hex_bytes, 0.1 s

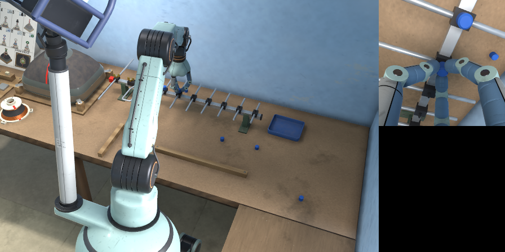R -40 1084 1408, 0 100 1, 51 0 86, 10, tips 0 -12 146, 11 6 146, -13 7 146. Base. Camera 1915, 0 68 74, 100 0 0

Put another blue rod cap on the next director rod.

800800800800800800FFF800800800800800800800800800800800800
